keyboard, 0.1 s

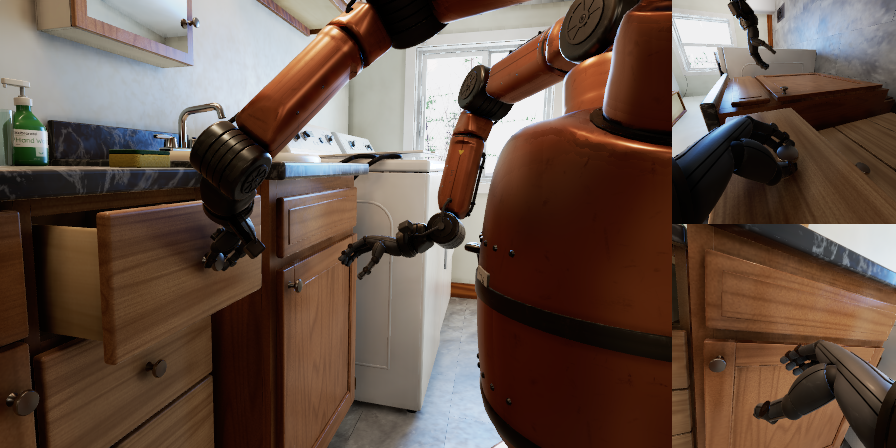R 39 221 990, -71 68 -18, -50 -31 81, 61, tips 13 2 105, 18 77 106, 3 76 105, -10 77 102. L -179 148 672, -59 77 26, -40 1 -92, 10, tips 8 -31 103, 21 -56 105, 4 -50 106, -8 -34 50. Camera 909, 0 13 99, 100 -1 0

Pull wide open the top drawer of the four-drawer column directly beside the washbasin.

L> d21 s7 x9
